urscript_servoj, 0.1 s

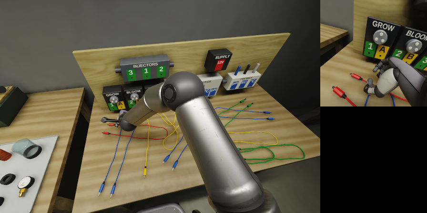R joints 119 -7 31 94 37 29 -2, 561 119 49, 16 54 -83, 96 -29 0, 13, tips 14 22 90, 14 58 92, 6 36 62, -9 33 55. Torso joints 710. Base. Head -12 48. Camera 128 -17 602, 66 -14 -74, -21 -98 0
servoj([2.0694, -0.1272, 0.5432, 1.6330, 0.6409, 0.5071, -0.0329])
rq_move(215)
set_thumb([0.014, 0.022, 0.090])
set_index([0.014, 0.058, 0.092])
set_middle([0.006, 0.036, 0.062])
set_ring([-0.009, 0.033, 0.055])
set_torso([0.710])
set_base([0.000, 0.000, 0.0000])
set_head([-0.2086, 0.8361])

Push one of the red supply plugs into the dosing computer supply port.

servoj([2.0243, -0.1702, 0.5355, 1.5559, 0.6554, 0.4820, -0.0489])
set_base([0.000, 0.000, 0.0004])
